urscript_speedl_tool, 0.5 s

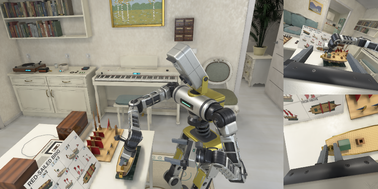R -149 815 863, -42 90 8, 17 -1 99, 18. L 110 622 728, -91 7 41, 40 -13 91, 110. Base. Camera 1725, -2 42 91, 100 4 0

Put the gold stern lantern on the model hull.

speedl(in_tool([0.000, 0.000, 0.001, 0.00, 0.01, 0.00]), a=5) # right
rq_move(185) # right
speedl(in_tool([0.000, 0.000, 0.000, 0.00, 0.00, 0.00]), a=5) # left
rq_move(0) # left
set_base([0.000, 0.000, 0.000])
